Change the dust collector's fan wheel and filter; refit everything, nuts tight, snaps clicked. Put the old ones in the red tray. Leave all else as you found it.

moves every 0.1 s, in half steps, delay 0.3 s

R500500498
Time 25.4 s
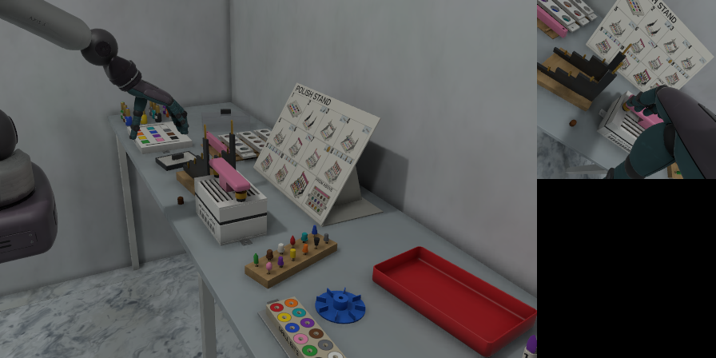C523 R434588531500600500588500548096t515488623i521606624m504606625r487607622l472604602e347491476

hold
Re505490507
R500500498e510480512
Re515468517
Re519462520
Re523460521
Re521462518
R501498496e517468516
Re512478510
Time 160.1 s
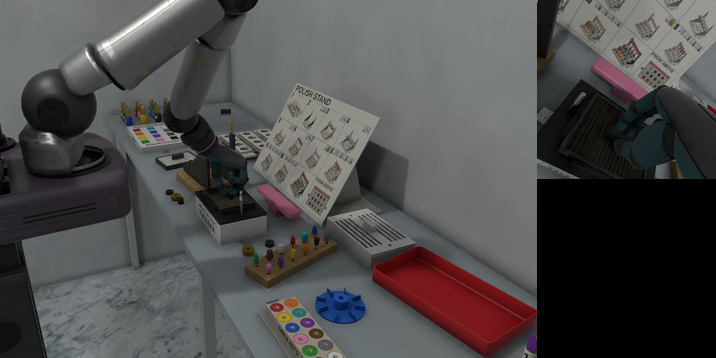C523 R477622521500600500591500543006t515536624i524556625m507556625r490540564l479539558e486502461

Rr500500497
Rr500500497l500500498
hold
hold
R498478498r500501498l500501498
R498456498
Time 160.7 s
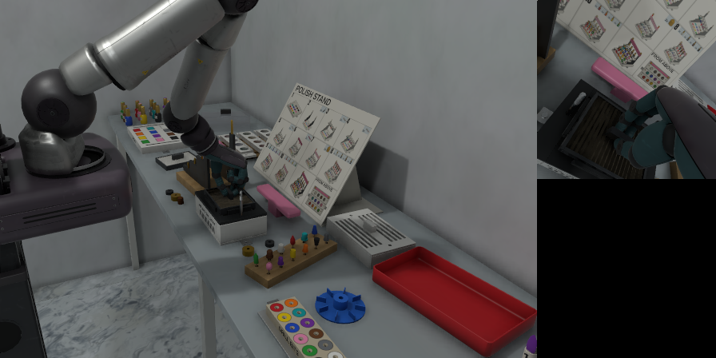C523 R477622521500600500591500543005t515536624i523556625m506556625r491540559l479539554e486502461

R498432498
R498420498t501517494r499501499l500501499e441424466
R498414500e432420461
R500414498e425422457
R510418492500498500500r500502499l500501500e420424452
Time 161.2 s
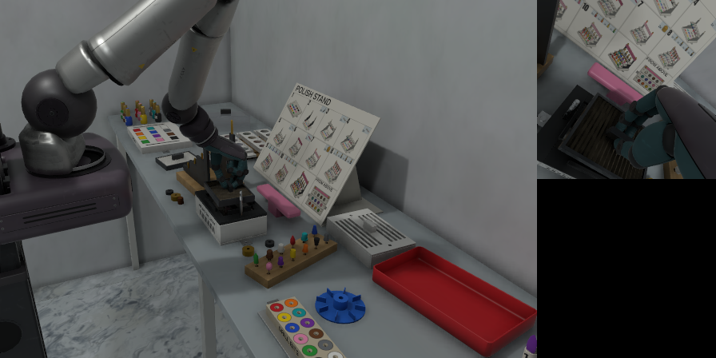C523 R477615521500600500591500542005t515536624i523556625m506556625r491540557l479540551e482496459

R526428481e423434446
R556454462500496500500e444456440
R584482445e474482436
R603506430500496500500e498502435
R612518424500496500500e512516435
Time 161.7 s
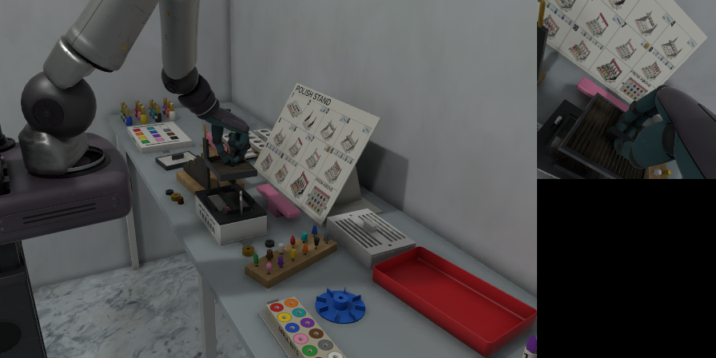C523 R480599519500600500590500543005t515536624i523556625m506556625r490543556l478542551e467481450

R615522422500496500500e518522438
R613524422500496500500
R612524424500496500500
R612524424500494498500
R614524424
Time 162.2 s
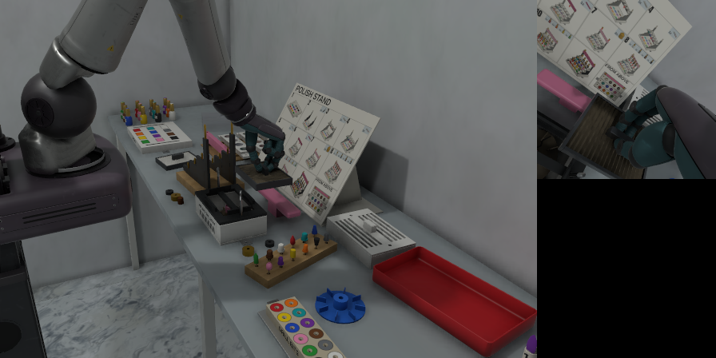C523 R501601506500600500589500546005t515536624i523556625m506556625r490543556l478542551e465480438

R613524422500494498500
R613522422
R612522424500496500500
R614522424500496500500
R614522426500494498500
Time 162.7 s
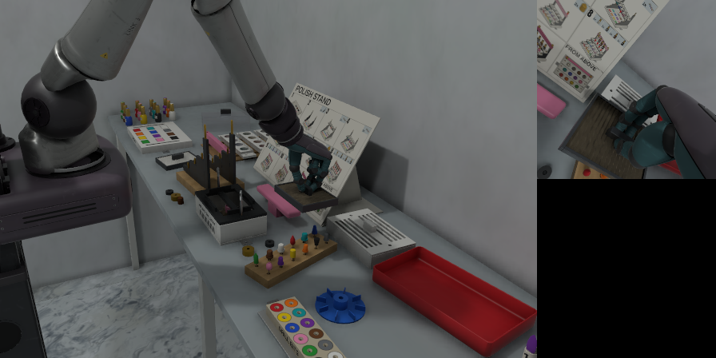C523 R524606491500600500587500549005t515536624i523556625m506556625r490543556l478542551e469485430

R614522426e540532548
R614522424500496498500e546540547
R614522426500496498500e551550544
R614522426500494500500e554560529
R612522424e556570515
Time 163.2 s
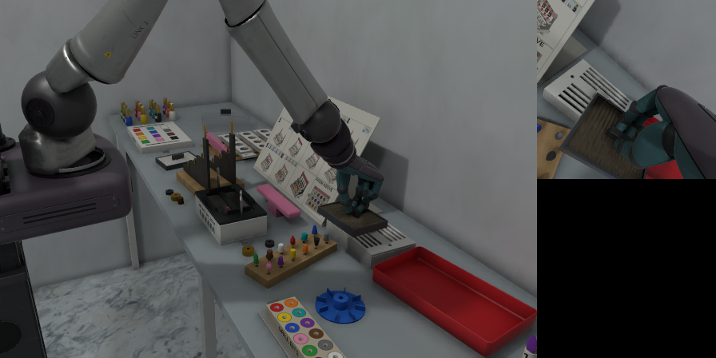C523 R548611475500600500586500552005t515536624i523556625m506556625r490543556l478542551e475489436

R610524423498496500500e556580507
R605526429498496498500e553586500
R596532437500496498500
R570538454
R540540471
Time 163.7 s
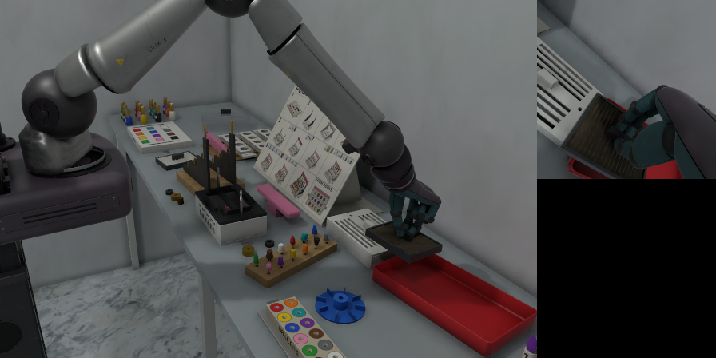C523 R571616460499600500584500555005t515536624i523556625m506556625r490543556l478542551e486501442

R517530487
hold
R500504500498500498500
hold
hold
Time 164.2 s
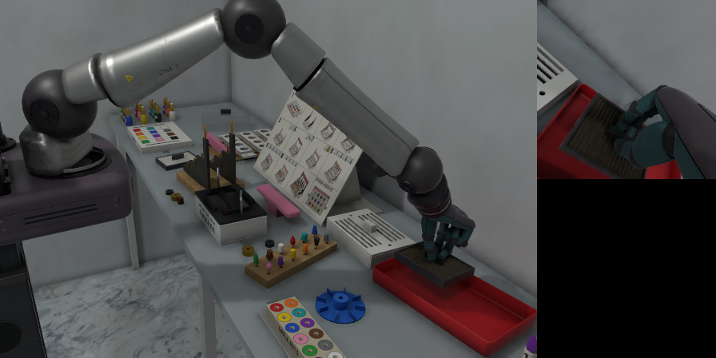C523 R583624453500600501583500556005t515536624i523556625m506556625r490543556l478542551e494516441

hold
hold
hold
R496496501
hold
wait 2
